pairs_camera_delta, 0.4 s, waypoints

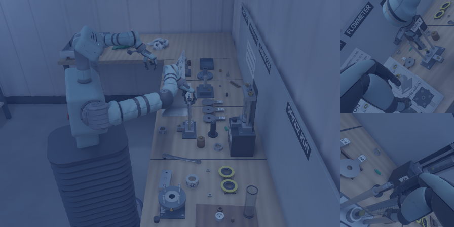R 106 -63 1776, 3 89 45, 98 7 -20, 17, tips 12 24 104, 20 53 105, 6 54 106. L -111 -262 1869, 4 83 56, -98 -9 20, 17, tips 12 -19 104, 12 -59 105, 6 -37 62. Base. Camera 1148, -4 -83 -56

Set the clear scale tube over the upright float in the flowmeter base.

R: position x=+0 y=+1 z=+1 rotation rx=+0.0 ry=+0.0 rz=-0.1 grip=-15 thumb thumb_x=+1 thumb_y=+11 thumb_z=-3 index index_x=-1 index_y=-4 index_z=-1 middle middle_x=+0 middle_y=-7 middle_z=-2 | L: position x=+0 y=+0 z=+0 grip=-1 thumb thumb_x=+0 thumb_y=+0 thumb_z=+0 index index_x=+0 index_y=+0 index_z=+0 middle middle_x=+0 middle_y=+0 middle_z=+0 | base forward=+0 left=+0 turn_left=+0.0
